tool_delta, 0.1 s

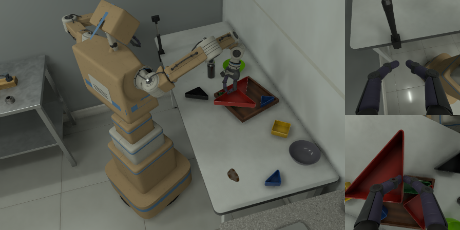R 171 1133 1197, -21 96 -19, -58 4 82, 0, tips 0 -6 145, 0 7 146. L -370 1171 1787, 61 79 5, 8 0 -100, 14, tips 0 15 147, 0 -15 147. Base. Camera 1290, -8 73 68, 99 11 0

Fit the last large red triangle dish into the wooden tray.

R481496498509498475501t500525484i500464474 L500500500t500501500i500499500 B500500500
